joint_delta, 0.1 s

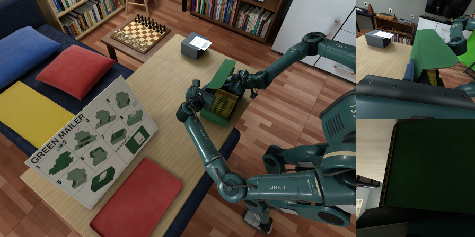R joints 66 34 -92 104 -163 74 -108, 556 -125 854, 76 -7 -65, -10 97 -22, 19. L joints 56 28 -52 70 -55 62 -75, 561 30 974, 3 -96 -26, -100 -3 -1, 10. Torso joints 380. Base. Camera 322 618 1704, 30 -44 -85, -82 -57 0

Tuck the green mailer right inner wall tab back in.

R498490480476501484509515 L505495498490505513504490 T498 B500500500
